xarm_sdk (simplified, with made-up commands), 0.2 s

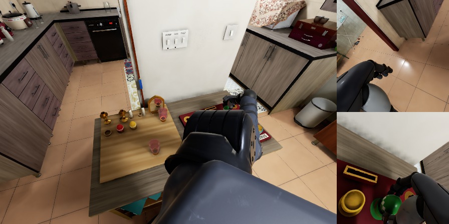R 48 -807 81, 0 0 -100, 51 -86 0, 34, tips 15 22 124, 24 70 125, 6 70 126, -10 43 56, -22 42 51. L 399 340 297, 0 0 -100, -98 -20 0, 96, tips 15 12 123, 21 -106 124, 4 -106 125, -13 -107 122, -28 -104 102. Base. Head -61 47. Camera 88 -70 726, 33 -60 -73, -88 -48 0
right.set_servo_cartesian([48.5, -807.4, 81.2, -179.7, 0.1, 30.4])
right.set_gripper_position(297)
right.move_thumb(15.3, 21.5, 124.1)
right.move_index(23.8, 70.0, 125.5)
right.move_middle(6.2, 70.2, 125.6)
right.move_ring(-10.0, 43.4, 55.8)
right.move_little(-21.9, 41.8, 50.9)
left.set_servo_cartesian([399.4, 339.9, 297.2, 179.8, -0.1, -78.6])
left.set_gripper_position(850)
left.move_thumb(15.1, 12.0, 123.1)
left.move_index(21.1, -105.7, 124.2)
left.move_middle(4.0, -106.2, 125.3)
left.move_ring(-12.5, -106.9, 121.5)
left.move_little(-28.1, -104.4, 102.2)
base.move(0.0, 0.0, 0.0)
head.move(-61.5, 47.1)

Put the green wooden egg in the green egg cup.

right.set_servo_cartesian([49.4, -807.1, 71.1, -179.8, 0.1, 30.4])
right.set_gripper_position(168)
right.move_thumb(16.3, 35.4, 121.0)
right.move_index(22.8, 62.9, 124.1)
right.move_middle(6.1, 63.2, 123.7)
right.move_ring(-10.1, 43.6, 55.5)
right.move_little(-21.2, 41.0, 50.8)
left.set_servo_cartesian([399.6, 339.9, 297.1, 179.8, -0.1, -78.6])
